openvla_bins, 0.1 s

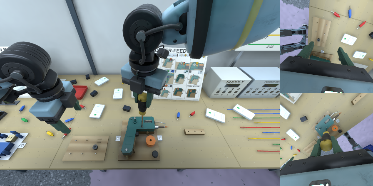R 10 26 345, 0 70 71, 88 33 -33, 31. L -235 87 364, 0 71 70, -1 -70 71, 80. Base. Head 0 45. Camera 497, 0 -71 -71

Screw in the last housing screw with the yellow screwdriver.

128 128 128 128 158 158 1 128 128 128 128 128 128 185 128 128 128 128 128
